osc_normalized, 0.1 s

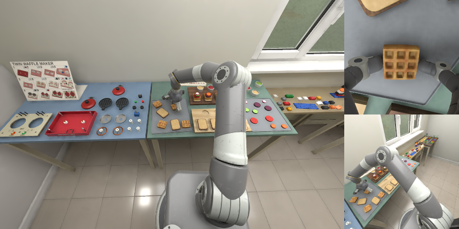R 681 161 18, 2 1 -100, 92 39 3, 51, tips 0 -40 164, 30 108 169, 0 35 163, -30 106 170. Base. Camera 15 160 778, 61 2 -79, 4 -100 0

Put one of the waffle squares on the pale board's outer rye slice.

[-0.004, -0.005, 0.006, 0.000, 0.000, 0.000, 0.53, 0.000, 0.000, 0.000, 0.000, 0.000, 0.000, 0.000, 0.000, 0.000, 0.000, 0.000, 0.000, 0.000, 0.000, 0.000]
